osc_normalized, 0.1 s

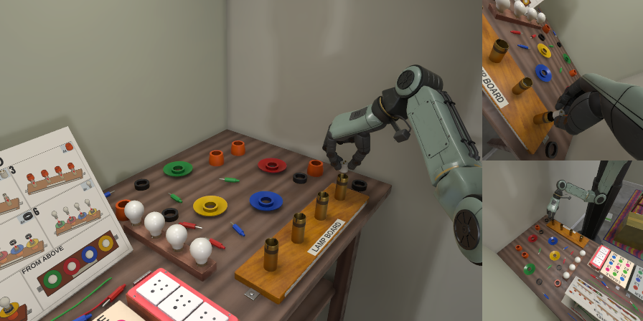R 335 -396 976, -1 -26 -97, 100 -7 0, 12, tips 20 40 149, 31 70 150, 8 72 150, -13 52 67. Base. Camera 304 496 1447, 28 -83 -48, -94 -33 1

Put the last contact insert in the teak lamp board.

[-0.003, 0.003, 0.001, 0.000, 0.000, 0.000, 1.00, 0.000, -0.019, 0.006, 0.002, 0.008, 0.006, 0.002, 0.009, 0.004, 0.000, 0.000, 0.000, 0.000, 0.000, 0.000]
